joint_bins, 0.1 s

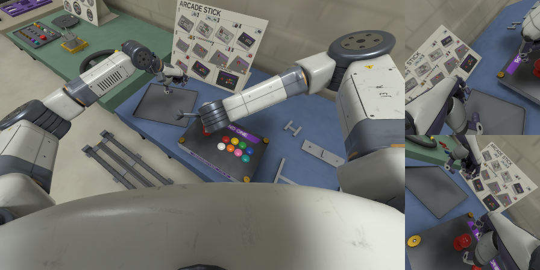R joints 88 24 -113 124 40 -86 116, 442 -39 137, 0 1 -100, 100 -9 -1, 34, tips 15 13 124, 15 81 126, 6 43 74, -9 40 66, -21 39 60. L joints 63 34 -67 88 73 -60 -10, 608 83 163, 0 1 -100, -56 83 1, 28, tips 16 -17 107, 16 -77 108, 7 -43 74, -10 -40 66, -21 -39 59. Torso joints 696. Base. Head -3 62. Camera 115 -3 648, 47 -2 -88, -5 -100 0

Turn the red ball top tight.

133 133 130 141 132 122 132 112 128 128 128 128 128 128 128 128 128 128 128 128 128 128 128 128 128 128 128 128 128 128 75 128 128 128 128 128 128 128 128 128 128 128 128 128 128 128 128 128 128 128 128 128
